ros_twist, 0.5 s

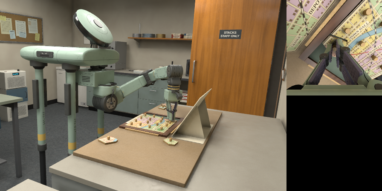R 611 66 53, 0 0 -100, -73 -69 0, 8. Base. Camera 950 -1096 403, -40 90 -20, 91 41 4

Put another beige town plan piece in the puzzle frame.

twist: {linear: {x: 0.000, y: -0.007, z: -0.009}, angular: {x: 0.00, y: 0.00, z: 0.00}}
gripper: {position: 0.000}
cmd_vel: {linear: {x: 0.000, y: 0.000}, angular: {z: 0.000}}
